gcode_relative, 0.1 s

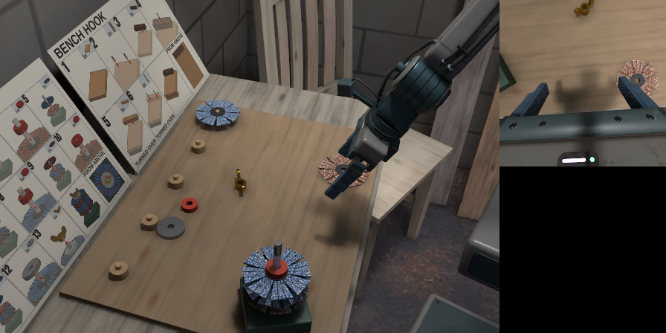R 408 244 125, 44 13 -89, 28 -96 0, 110. Base. Camera 118 955 767, 43 -63 -65, -82 -57 1

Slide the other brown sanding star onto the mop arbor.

G91 G1 X4.5 Y-21.3 Z-5.1 A-0.2 B0.3 C-2.0 S110.0
